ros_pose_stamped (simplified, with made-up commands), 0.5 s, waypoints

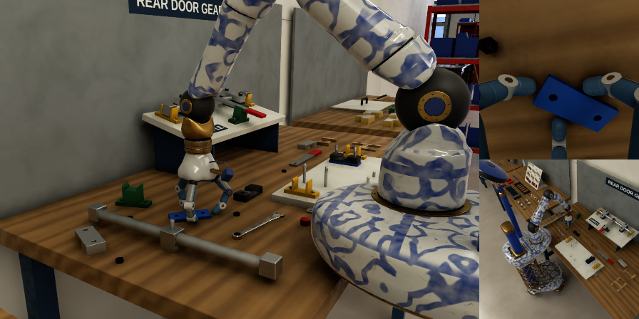R 508 41 5, 1 0 -100, 66 75 0, 56, tips 0 -36 137, 31 18 137, -31 18 137. Base. Camera -27 742 376, 50 -82 -26, -85 -52 0
pose: {position: {x: 0.5075, y: 0.0414, z: 0.0047}, orientation: {x: 0.352, y: 0.936, z: -0.001, w: 0.004}}
gripper: {position: 0.0557}
thumb: {thumb_x: 0.0000, thumb_y: -0.0359, thumb_z: 0.1367}
index: {index_x: 0.0313, index_y: 0.0183, index_z: 0.1368}
middle: {middle_x: -0.0307, middle_y: 0.0179, middle_z: 0.1371}
base: {forward: 0.0000, left: 0.0000, turn_left: 0.000}

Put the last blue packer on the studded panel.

pose: {position: {x: 0.5079, y: 0.0412, z: -0.0024}, orientation: {x: 0.352, y: 0.936, z: 0.001, w: 0.005}}
gripper: {position: 0.0437}
thumb: {thumb_x: 0.0000, thumb_y: -0.0309, thumb_z: 0.1327}
index: {index_x: 0.0247, index_y: 0.0147, index_z: 0.1325}
middle: {middle_x: -0.0246, middle_y: 0.0147, middle_z: 0.1328}
base: {forward: 0.0000, left: -0.0001, turn_left: 0.000}
